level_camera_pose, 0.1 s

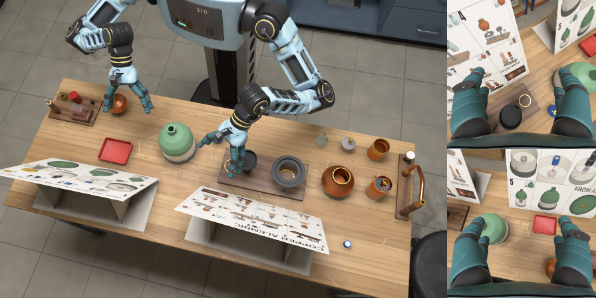R -352 963 555, -4 78 -62, -100 0 6, 112, tips 19 -66 131, 19 66 131, -19 66 131, -19 -66 131. L -66 984 387, -46 78 -42, -68 0 73, 112, tips 19 66 131, 19 -66 131, -19 -66 131, -19 66 131. Base. Camera 1214, -5 92 39, 100 5 0
R412741389496578438400500506112t500500500i500500500m500500500r500500500 L483746347454578458432500573112t500500500i500500500m500500500r500500500 B500500500

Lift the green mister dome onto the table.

R413741388498578438400500504111t500504500i500495500m500495500r500505500
